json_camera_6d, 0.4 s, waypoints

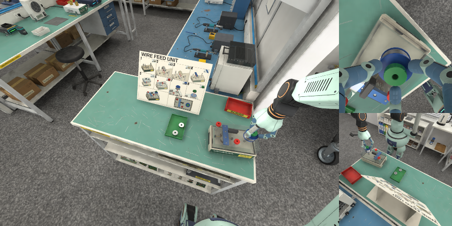R 380 86 615, 0 57 82, -8 82 -57, 41, tips 0 -29 147, 25 14 146, -25 14 146. Base. Camera 1525, 0 -58 -82
{"arm": {"position": [0.380, 0.086, 0.615], "rotation": [0.997, 0.065, -0.040, -0.076, 0.818, -0.570], "gripper": 0.041, "thumb": [0.000, -0.029, 0.147], "index": [0.025, 0.014, 0.146], "middle": [-0.025, 0.014, 0.146]}, "base": [0.000, 0.000, 0.000]}

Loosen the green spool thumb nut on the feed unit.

{"arm": {"position": [0.380, 0.086, 0.615], "rotation": [0.997, 0.065, -0.040, -0.076, 0.818, -0.570], "gripper": 0.027, "thumb": [0.000, -0.020, 0.147], "index": [0.018, 0.011, 0.146], "middle": [-0.018, 0.011, 0.146]}, "base": [0.000, 0.000, 0.000]}
